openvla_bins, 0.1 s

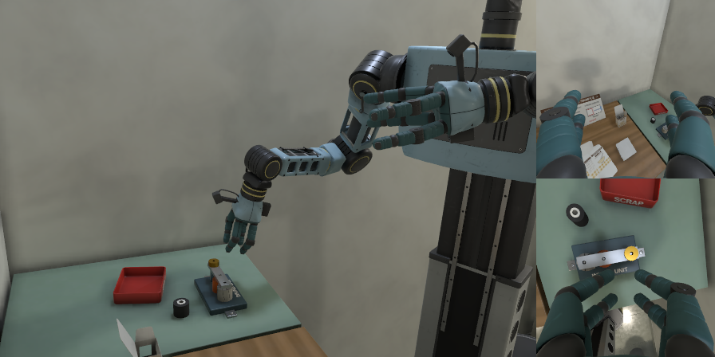R -81 160 1145, -32 89 33, -21 -40 89, 25, tips 19 -22 130, 19 19 129, -19 19 129, -19 -19 129. L 152 -83 646, -97 14 19, 14 -32 94, 112, tips 19 66 131, 19 -66 131, -19 -66 131, -19 66 131. Camera 620, 4 -95 -30

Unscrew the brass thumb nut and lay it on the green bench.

123 131 128 120 161 129 74 128 128 128 128 128 128 128 128 128 128 128 128 128 128 128 128 128 128 255 128 128 128 128 128 128 128 128 128 128 128 128
